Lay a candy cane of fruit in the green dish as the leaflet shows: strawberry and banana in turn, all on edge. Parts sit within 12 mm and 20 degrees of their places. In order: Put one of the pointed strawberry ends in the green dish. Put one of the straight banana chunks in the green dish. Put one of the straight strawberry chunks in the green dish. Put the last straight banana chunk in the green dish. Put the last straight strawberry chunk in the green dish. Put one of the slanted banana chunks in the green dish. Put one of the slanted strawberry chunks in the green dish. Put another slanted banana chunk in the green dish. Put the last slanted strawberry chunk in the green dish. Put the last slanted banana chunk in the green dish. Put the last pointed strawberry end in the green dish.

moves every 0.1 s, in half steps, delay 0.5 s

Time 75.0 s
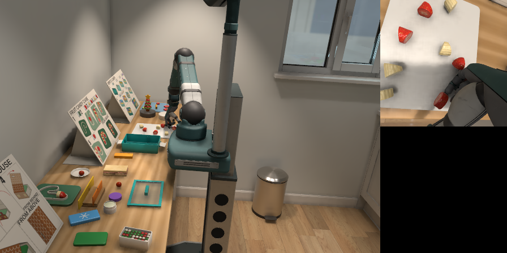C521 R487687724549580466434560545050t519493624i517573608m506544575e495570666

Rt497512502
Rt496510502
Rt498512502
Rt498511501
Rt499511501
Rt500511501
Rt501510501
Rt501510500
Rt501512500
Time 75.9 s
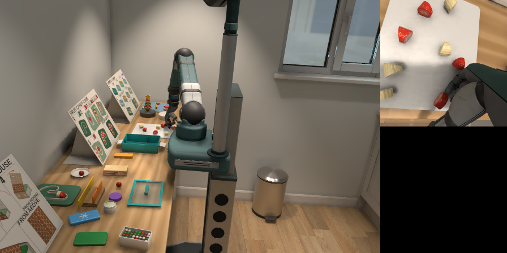C521 R487687724549580466434560546038t514505627i517573608m506544575e495570666

Rt501512499
Rt501512498
Rt501512498
Rt501512497
Rt501511497
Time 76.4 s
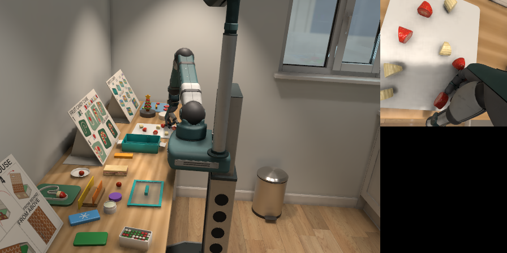C521 R487687724549580466434560546022t514522628i517573608m506544575e495570666

Rt501512496
Rt500512496
Rt499512496
R500500500t500512496
R500494500t502511496
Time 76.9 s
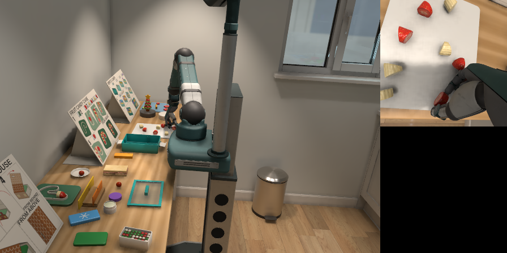C521 R487687724549580466434560546007t516537626i516574608m506544575e495570666

R500486500t502511496
R500472500
R500462498
R494458488500498500500
R486460474500494500500
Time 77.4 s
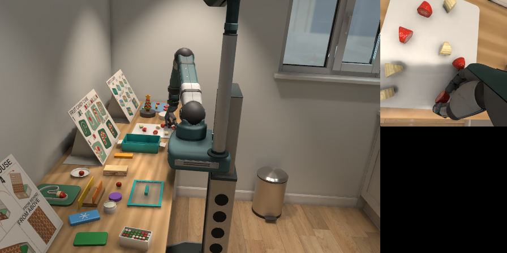C521 R487686724549580466434560546003t515542624i516576608m506544575e495569666

R469466448500488500500
R457474420500482500500
R446480399498476500500
R439486385498472500500
R434490380500468500500
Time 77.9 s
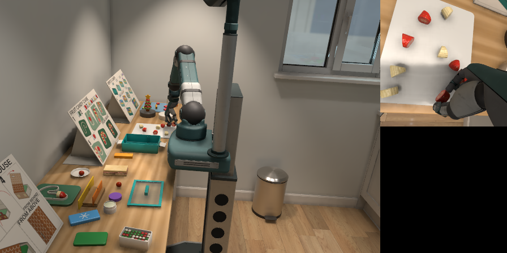C521 R486679723550580466434560545002t516544624i516578608m506544575e495565662

R434490378500464500500
R435492376498462500500
R435494376498460500500
R434494380498456500500
R434494380498452500500
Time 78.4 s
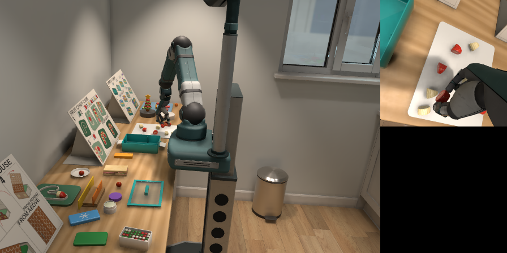C521 R474672701555580476427560532002t516544624i516578608m506544575e491552647

R432496379500450500500
R432496377500448500500
R434498378500448500500
R434498378500448500500
R432500377500446500500
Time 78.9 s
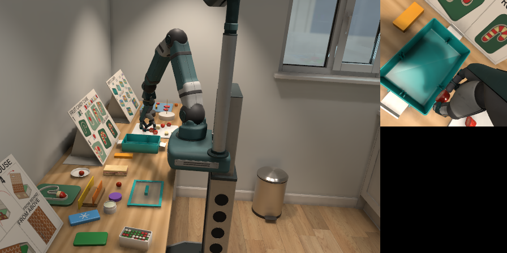C521 R455670666560580501420560499002t516544624i516578609m506544575e484543624

R430500377500446500500
R430502377500448500500
R432502377500450500500
R432504377500454500500
R432504377500456500500
